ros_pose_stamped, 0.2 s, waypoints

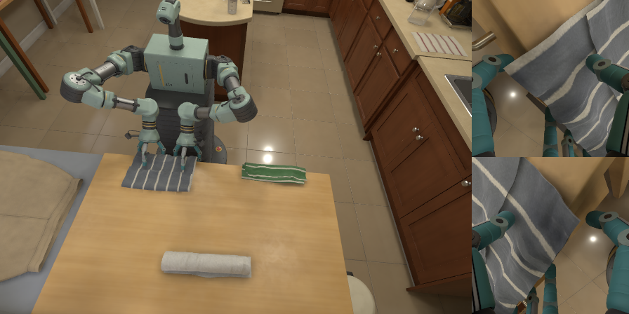R 461 -77 842, 61 0 -79, -79 0 -61, 95, tips 0 -56 147, 48 28 147, -48 28 147. L 461 97 843, 61 0 -79, 79 0 61, 96, tips 0 56 146, 48 -28 146, -48 -27 147. Base. Camera 1109 313 1848, -58 1 -82, -8 99 7
right_pose: {position: {x: 0.4610, y: -0.0768, z: 0.8420}, orientation: {x: -0.669, y: 0.670, z: -0.226, w: 0.227}}
right_gripper: {position: 0.0955}
right_thumb: {thumb_x: 0.0000, thumb_y: -0.0556, thumb_z: 0.1468}
right_index: {index_x: 0.0484, index_y: 0.0279, index_z: 0.1469}
right_middle: {middle_x: -0.0483, middle_y: 0.0278, middle_z: 0.1468}
left_pose: {position: {x: 0.4609, y: 0.0970, z: 0.8428}, orientation: {x: 0.669, y: 0.670, z: 0.228, w: 0.227}}
left_gripper: {position: 0.0956}
left_thumb: {thumb_x: 0.0000, thumb_y: 0.0558, thumb_z: 0.1464}
left_index: {index_x: 0.0484, index_y: -0.0280, index_z: 0.1464}
left_middle: {middle_x: -0.0484, middle_y: -0.0275, middle_z: 0.1469}
base: {forward: 0.0000, left: 0.0000, turn_left: 0.000}

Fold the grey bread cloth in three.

right_pose: {position: {x: 0.4642, y: -0.0767, z: 0.8421}, orientation: {x: -0.669, y: 0.669, z: -0.230, w: 0.229}}
right_gripper: {position: 0.0960}
right_thumb: {thumb_x: 0.0000, thumb_y: -0.0559, thumb_z: 0.1468}
right_index: {index_x: 0.0488, index_y: 0.0281, index_z: 0.1469}
right_middle: {middle_x: -0.0486, middle_y: 0.0280, middle_z: 0.1468}
left_pose: {position: {x: 0.4640, y: 0.0967, z: 0.8432}, orientation: {x: 0.668, y: 0.669, z: 0.230, w: 0.229}}
left_gripper: {position: 0.0958}
left_thumb: {thumb_x: 0.0000, thumb_y: 0.0560, thumb_z: 0.1464}
left_index: {index_x: 0.0489, index_y: -0.0279, index_z: 0.1463}
left_middle: {middle_x: -0.0488, middle_y: -0.0276, middle_z: 0.1469}
